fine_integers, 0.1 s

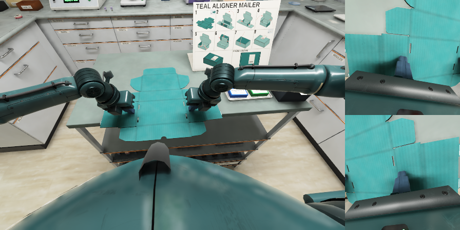R 463 -117 898, 30 25 -92, 8 -97 -23, 0. L 471 127 898, 29 -28 -92, -18 -96 23, 0. Base. Head -5 52. Camera 103 -6 1323, 61 -5 -79, -9 -100 0
46347,-11709,89762,-28583,-659,-4556,0,47102,12668,89754,28381,-2054,4540,0,0,0,0,-887,9069

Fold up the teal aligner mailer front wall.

45993,-11724,90870,-28666,-640,-4397,0,47556,13377,91404,28061,-630,3588,46,13,8,3,-876,9064
